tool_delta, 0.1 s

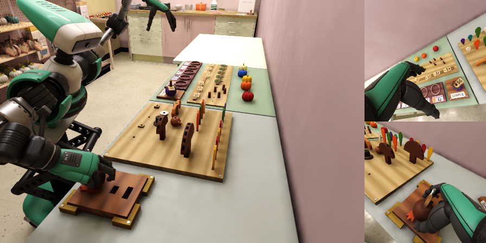R -230 453 460, 1 93 37, 100 -2 3, 65, tips 15 6 125, 24 86 125, 6 86 125, -10 41 61, -22 40 55. L -97 190 1151, 0 100 0, -100 0 -2, 96, tips 15 12 123, 21 -106 124, 4 -106 125, -13 -107 122, -28 -104 102. Base. Camera 502, 1 52 86, 100 -2 0

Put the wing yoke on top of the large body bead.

Rt500500500i500500500m500500500r500499505l501499504 B500500500
